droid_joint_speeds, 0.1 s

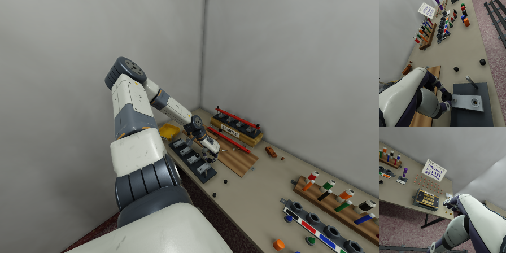R joints -50 83 105 110 96 -107 13, 339 -498 433, 0 0 -100, 100 0 0, 96, tips 15 -12 123, 21 106 124, 4 106 125, -13 107 122, -28 104 102. L joints 10 112 -51 115 -27 22 97, 357 441 73, 0 0 -100, -73 69 0, 9, tips 16 -29 124, 17 -62 126, 6 -45 63, -10 -43 56, -22 -41 51. Torso joints 738. Base. Head 67 36. Camera 85 80 610, 32 74 -59, 92 -40 0

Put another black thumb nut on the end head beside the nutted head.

[0.00, 0.01, 0.00, 0.00, 0.00, 0.01, 0.00, 0.00, 0.000, 0.000, 0.000, 0.000, 0.000, 0.000, 0.000, 0.000, 0.000, 0.000, 0.000, 0.000, 0.000, 0.000, 0.000, -0.02, 0.00, 0.02, -0.01, 0.00, 0.00, 0.01, 1.00, 0.000, 0.000, 0.000, 0.000, 0.000, 0.000, 0.000, 0.000, 0.000, 0.000, 0.000, 0.000, 0.000, 0.000, 0.000, 0.000, 0.000, 0.000, 0.00, 0.00, 0.00]
